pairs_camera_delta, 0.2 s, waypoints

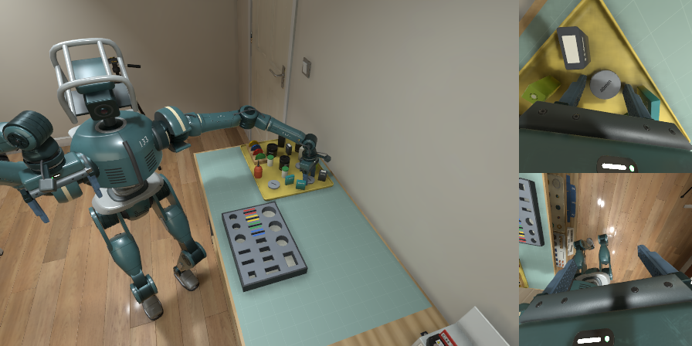R -450 75 701, -2 75 66, -73 44 -52, 110. L 245 27 1436, 9 80 60, -56 53 -63, 67. Base. Camera 984, 2 -75 -66

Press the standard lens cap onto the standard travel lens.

L: position x=+0 y=+0 z=+0 rotation rx=+0.4 ry=+0.2 rz=-0.2 grip=-27 | base forward=+0 left=+0 turn_left=+0.0
